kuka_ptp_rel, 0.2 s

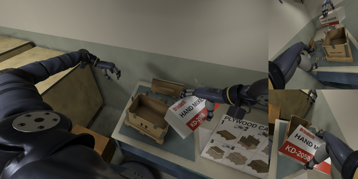R joints 86 49 -81 119 86 -60 7, 457 -76 348, 0 0 -100, 44 90 -1, 96, tips 15 -18 120, 21 115 119, 4 114 121, -12 115 117, -27 105 102. L joints 50 79 -59 82 142 -65 -73, 490 399 286, 2 -37 -93, -52 79 -33, 33, tips 15 -23 124, 24 -71 125, 7 -71 125, -10 -40 66, -22 -39 60. Torso joints 793. Base. Camera 120 39 733, 58 33 -75, 49 -87 0

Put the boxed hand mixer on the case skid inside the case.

R: PTP_REL {A1 0.85, A2 -3.96, A3 -1.12, A4 1.72, A5 -8.45, A6 -1.96, A7 15.06}
R: SET_ring({ring_x -0.6, ring_y 1.0, ring_z -0.3})
L: GRIP(33.4)
